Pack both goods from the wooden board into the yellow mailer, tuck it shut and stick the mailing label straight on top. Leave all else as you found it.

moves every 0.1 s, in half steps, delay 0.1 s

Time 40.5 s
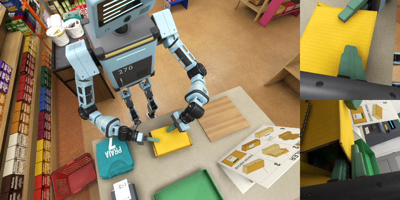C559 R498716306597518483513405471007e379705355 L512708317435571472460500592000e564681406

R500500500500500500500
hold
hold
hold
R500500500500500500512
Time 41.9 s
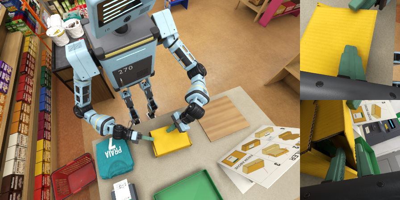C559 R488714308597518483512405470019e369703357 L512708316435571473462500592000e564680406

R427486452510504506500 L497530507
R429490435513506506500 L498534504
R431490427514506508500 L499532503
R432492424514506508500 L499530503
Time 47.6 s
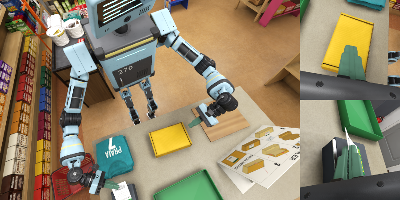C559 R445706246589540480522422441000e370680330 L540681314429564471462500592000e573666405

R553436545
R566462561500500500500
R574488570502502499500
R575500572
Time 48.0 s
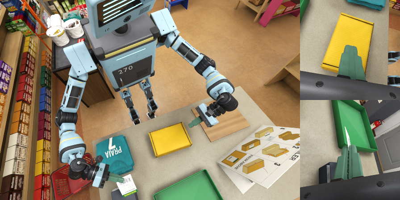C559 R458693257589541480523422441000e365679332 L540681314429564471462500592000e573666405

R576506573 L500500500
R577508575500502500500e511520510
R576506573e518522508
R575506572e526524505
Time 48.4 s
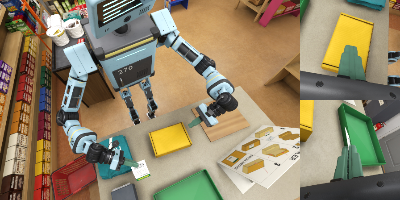C559 R473694272589541479521422441000e366681333 L540681314429564471462500592000e573666405

R576506573502502499500
R576506573
R576506573500502500500
R576508573
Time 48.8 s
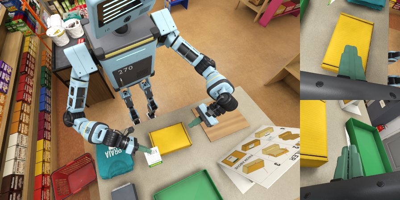C559 R491695290589540477520422440000e376690336 L540681314429564471462500592000e573666405

R575508572500502500500
R575506572
R567506565500502500500
R554504552
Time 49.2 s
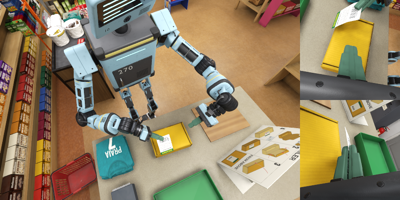C559 R508696306588540476519422440000e390699342 L540681314429564471462500592000e573666405

R535502535
R515500514
hold
R499502498
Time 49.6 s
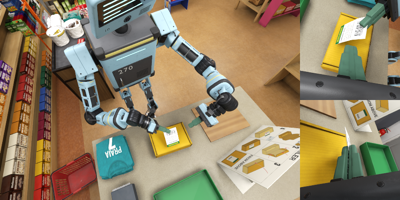C559 R514697313588540475519422440000e395701344 L540681315429564471462500592000e573666405

hold
R498510497 L492512495502500499536
R495528491500502500500 L477530488501500497500
R492542498 L458552481501500495500
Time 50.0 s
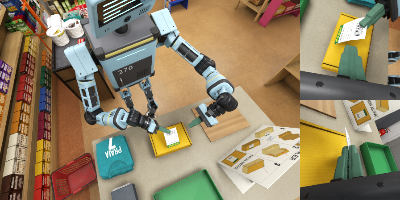C559 R514698312588540475519422440000e394701345 L539683314430565471462500592012e572667404

R490546515 L444570473501500495500
R492544526 L439578469501500495500
R493548527 L438582470503500493500
R494548522 L443576471503500493500
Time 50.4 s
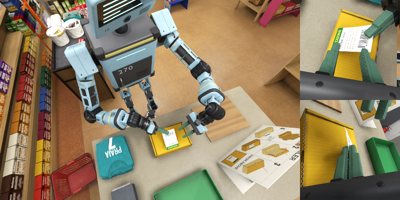C559 R512707314588540475518422440000e392704349 L528697308432568472462500592036e566671400

R495546515 L450570474501500495500
R498534508 L461560481
R499516503 L478548490
L491536496499500498500
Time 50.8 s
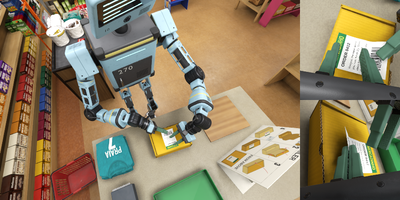C559 R511717318588540475518422440000e389707354 L516714302434570474462500593036e556676394

R500500500 L495530499
L495520499
L498510501
hold
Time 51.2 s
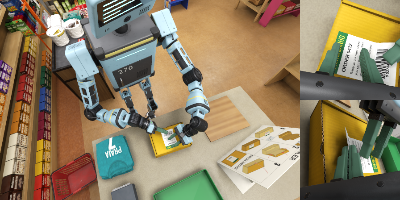C559 R511717318588540475518422440000e389707354 L515718302434570473462501593036e554677394

hold
hold
R500500500500500500510
R500500500500500500509
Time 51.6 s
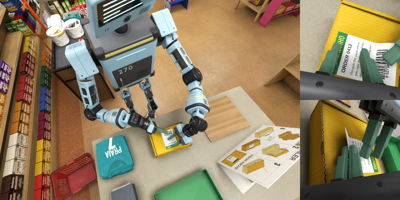C559 R511717318588540475518422440000e389707354 L515718302434570472462501593036e554677394

hold
hold
R489494502 L501510502
R472484507 L501512502
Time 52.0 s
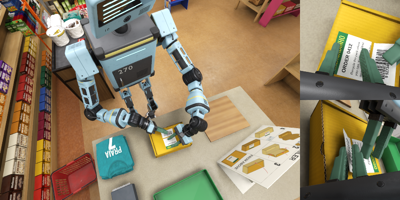C559 R511717318588540475518422440008e388707354 L515718302434570472462501593036e554677394

R456476512
R442470511
R431468501 L502498503
R420464483 L500476507
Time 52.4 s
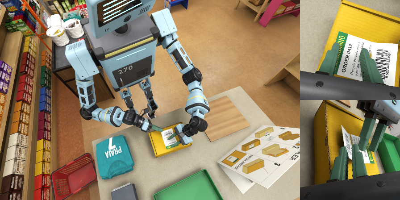C559 R499711321588540474518422440008e376705355 L515718302434570472462501593036e555677394

R415464471 L492464526
R417464466 L484474559e533520548
R416466464 L483504566
R416466464 L491522536
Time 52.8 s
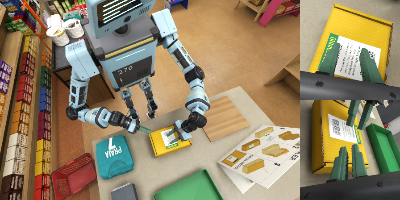C559 R481704314588540474518422440008e357692350 L513713310435571473462501593036e561681403

R424470466 L496530512
R439476471 L499532503
R462484483 L500522500
R486494492 L501512502
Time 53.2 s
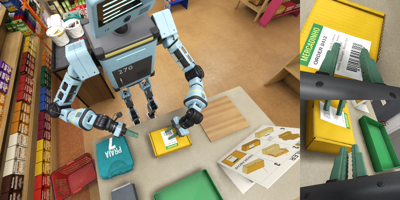C559 R467698307588540474518422440008e346680348 L512718313435571473462501593036e560683404

R498500497
hold
hold
R502502499500500500540 L503486501504500500540
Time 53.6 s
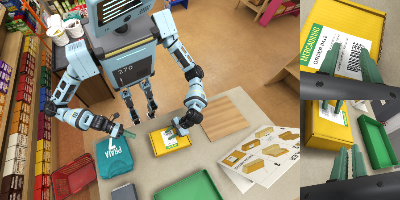C559 R465697307588540475518422440008e344678347 L512718313434570472462501593036e560683404

R502502499500500500540 L508458502504500500540
R500498500500500500540 L520424502502500499540
R500498500500500500540 L535410507500500500540
R500500500500500500540 L550412510500500500540
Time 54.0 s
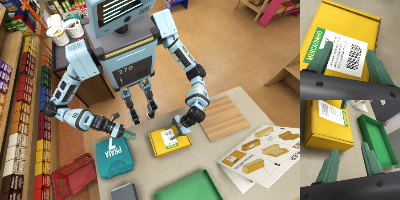C559 R465697306588540475518422440046e344678347 L514710314435571473462500593066e563679404

R500502500500500500540 L564420510500500500530
R500502500500500500536 L570422512
L567426511
L556438508
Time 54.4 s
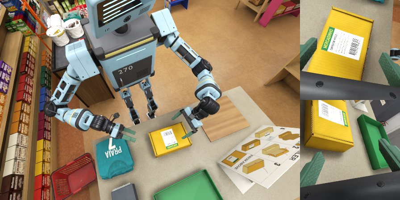C559 R465697306588540475518422440103e344678347 L527691316435571473462500592110e571671406

L542454508
L521476504
L507492500
hold
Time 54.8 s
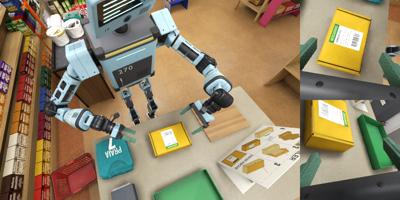C559 R465697306588540475518422440110e344678347 L537680318435571473462500593110e575665407

hold
hold
hold
hold
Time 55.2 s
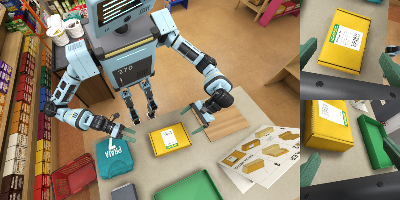C559 R465697306588540475518422440110e344678347 L537680318435571473462500593110e575665406

hold
hold
hold
hold
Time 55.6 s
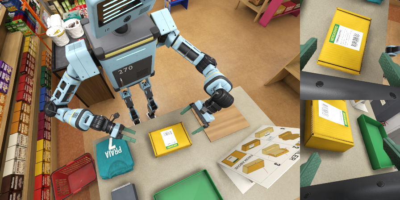C559 R465697306588540475518422440110e344678347 L537680318435571473462500593110e574665406

done
